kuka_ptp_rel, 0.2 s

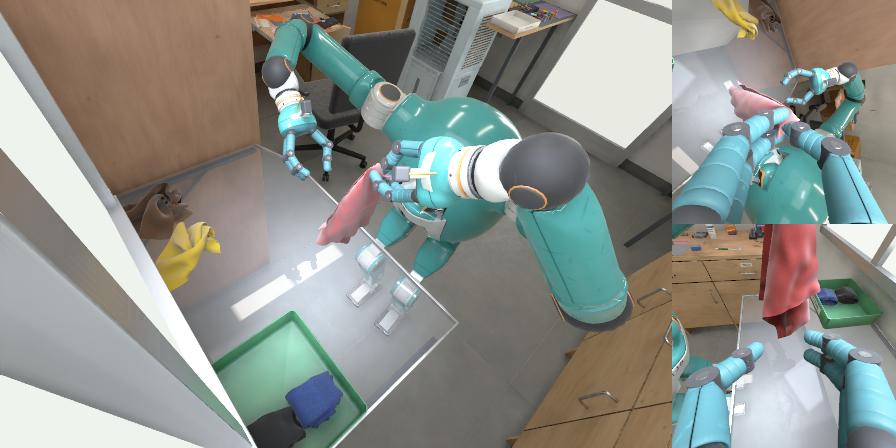R joints 115 111 -72 128 150 -46 38, 417 -161 1073, 20 82 -53, 98 -20 7, 44, tips 0 -31 145, 12 30 147, -12 30 147. L joints 123 59 -38 81 -50 92 -49, 470 41 1239, -11 -76 -64, -45 -54 71, 0, tips 0 4 145, 12 -2 147, -12 0 146. Torso joints 377. Base. Camera 814 228 1574, -50 -38 -78, -71 69 12

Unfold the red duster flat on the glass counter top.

R: PTP_REL {A1 -0.02, A2 0.06, A3 -0.02, A4 -0.01, A5 0.07, A6 -0.02, A7 -0.11}
R: GRIP(44.5)
